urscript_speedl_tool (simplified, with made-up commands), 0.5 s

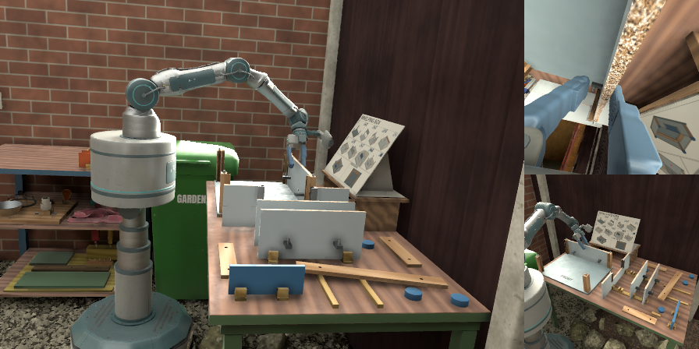R 202 394 1891, 7 78 -63, 99 1 13, 36. Base. Camera 1312, 2 23 97, 100 -7 0

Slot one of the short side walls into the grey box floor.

speedl(in_tool([-0.111, -0.004, -0.050, -0.02, 0.10, -0.15]), a=5)
rq_move(152)
set_base([0.000, 0.000, 0.000])
